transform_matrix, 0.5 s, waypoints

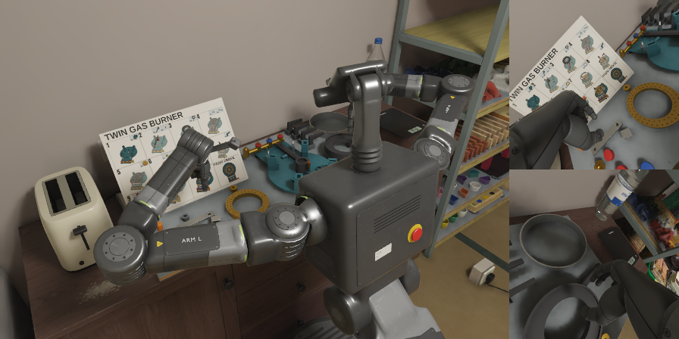R 481 -401 105, -8 19 -98, 37 -91 -20, 48, tips 15 15 124, 23 79 126, 6 78 125, -10 40 66, -21 39 60. L 420 250 168, 0 0 -100, -97 26 0, 10, tips 15 -29 124, 15 -65 125, 7 -43 74, -10 -40 66, -21 -39 59. Base. Camera -426 557 847, 71 -40 -59, -53 -85 -5
right matrix: 0.927 0.368 -0.075 0.481 0.375 -0.907 0.189 -0.401 0.001 -0.203 -0.979 0.105; gripper: 0.048; thumb: 0.015 0.015 0.124; index: 0.023 0.079 0.126; middle: 0.006 0.078 0.125; ring: -0.010 0.040 0.066; little: -0.021 0.039 0.060
left matrix: -0.258 -0.966 0.004 0.420 -0.966 0.258 -0.001 0.250 0.000 -0.004 -1.000 0.168; gripper: 0.010; thumb: 0.015 -0.029 0.124; index: 0.015 -0.065 0.125; middle: 0.007 -0.043 0.074; ring: -0.010 -0.040 0.066; little: -0.021 -0.039 0.059
base: 0.000 0.000 0.000

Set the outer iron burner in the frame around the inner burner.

right matrix: 0.927 0.367 -0.076 0.482 0.375 -0.907 0.189 -0.402 0.000 -0.204 -0.979 0.060; gripper: 0.037; thumb: 0.015 0.022 0.124; index: 0.023 0.072 0.126; middle: 0.006 0.073 0.125; ring: -0.010 0.041 0.066
left matrix: -0.258 -0.966 0.004 0.420 -0.966 0.258 -0.002 0.250 0.001 -0.004 -1.000 0.168; index: 0.015 -0.066 0.125; ring: -0.010 -0.041 0.065
